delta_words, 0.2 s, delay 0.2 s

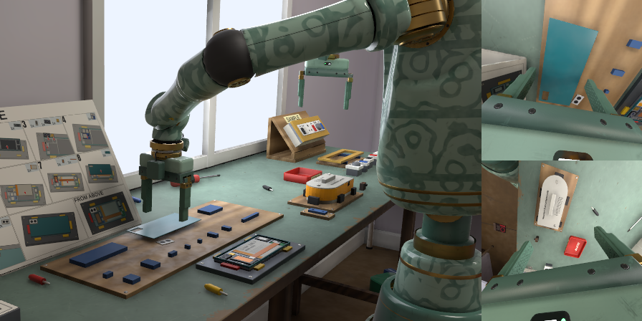R 229 158 1558, 0 100 0, -100 0 3, 110. L -145 366 1195, 0 100 0, 85 0 -53, 88. Camera 415, 1 20 98, 100 -5 0

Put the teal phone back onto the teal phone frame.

R right 0 L right 1 down 19 away 1
